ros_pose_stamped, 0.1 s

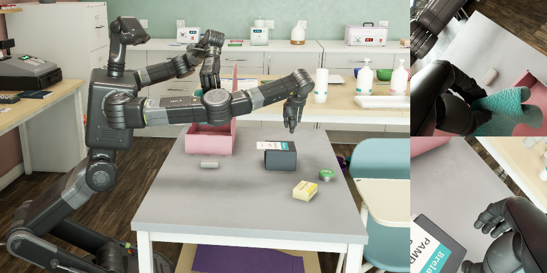R 678 -200 133, 5 0 -100, 18 98 1, 50, tips 15 14 124, 21 79 125, 4 80 125, -13 80 122, -28 82 109. L 410 -5 235, 11 -4 -99, 49 87 2, 4, tips 17 -35 125, 24 -54 126, 4 -54 125, -13 -48 122, -28 -49 110. Base. Camera 35 -1712 651, 20 93 -32, 98 -21 -1
right_pose: {position: {x: 0.6781, y: -0.1998, z: 0.1334}, orientation: {x: 0.088, y: 0.996, z: 0.004, w: 0.024}}
right_gripper: {position: 0.0501}
right_thumb: {thumb_x: 0.0150, thumb_y: 0.0142, thumb_z: 0.1241}
right_index: {index_x: 0.0210, index_y: 0.0790, index_z: 0.1250}
right_middle: {middle_x: 0.0039, middle_y: 0.0797, middle_z: 0.1255}
right_ring: {ring_x: -0.0128, ring_y: 0.0800, ring_z: 0.1219}
right_little: {little_x: -0.0278, little_y: 0.0823, little_z: 0.1091}
left_pose: {position: {x: 0.4105, y: -0.0048, z: 0.2351}, orientation: {x: 0.254, y: 0.965, z: -0.006, w: 0.060}}
left_gripper: {position: 0.0043}
left_thumb: {thumb_x: 0.0169, thumb_y: -0.0349, thumb_z: 0.1248}
left_index: {index_x: 0.0240, index_y: -0.0540, index_z: 0.1264}
left_middle: {middle_x: 0.0042, middle_y: -0.0544, middle_z: 0.1252}
left_ring: {ring_x: -0.0128, ring_y: -0.0479, ring_z: 0.1218}
left_little: {little_x: -0.0278, little_y: -0.0486, little_z: 0.1096}
base: {forward: 0.0000, left: 0.0000, turn_left: 0.000}

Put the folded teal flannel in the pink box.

right_pose: {position: {x: 0.6781, y: -0.1999, z: 0.1334}, orientation: {x: 0.088, y: 0.996, z: 0.005, w: 0.024}}
right_gripper: {position: 0.0507}
right_thumb: {thumb_x: 0.0151, thumb_y: 0.0140, thumb_z: 0.1241}
right_index: {index_x: 0.0209, index_y: 0.0792, index_z: 0.1250}
right_ring: {ring_x: -0.0128, ring_y: 0.0801, ring_z: 0.1218}
right_little: {little_x: -0.0277, little_y: 0.0826, little_z: 0.1090}
left_pose: {position: {x: 0.4078, y: -0.0216, z: 0.1908}, orientation: {x: 0.250, y: 0.967, z: -0.005, w: 0.060}}
left_gripper: {position: 0.0002}
left_thumb: {thumb_x: 0.0190, thumb_y: -0.0689, thumb_z: 0.1088}
left_index: {index_x: 0.0191, index_y: -0.0346, index_z: 0.1177}
left_middle: {middle_x: 0.0047, middle_y: -0.0459, middle_z: 0.1212}
left_ring: {ring_x: -0.0125, ring_y: -0.0475, ring_z: 0.1218}
left_little: {little_x: -0.0277, little_y: -0.0486, little_z: 0.1096}
base: {forward: 0.0000, left: -0.0001, turn_left: 0.000}
